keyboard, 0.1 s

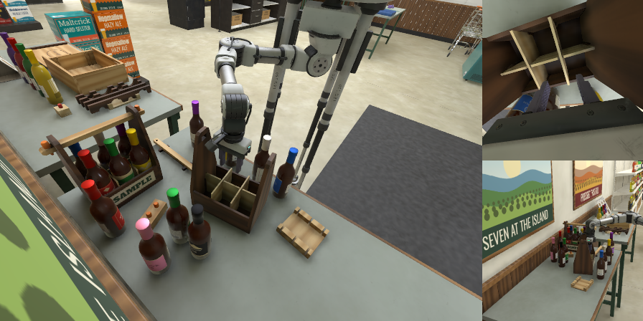R 8 516 510, 0 100 0, -87 0 49, 52. Base. Camera 667, 6 69 72, 100 -9 0

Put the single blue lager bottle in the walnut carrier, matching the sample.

> d16 r22 w1 e4
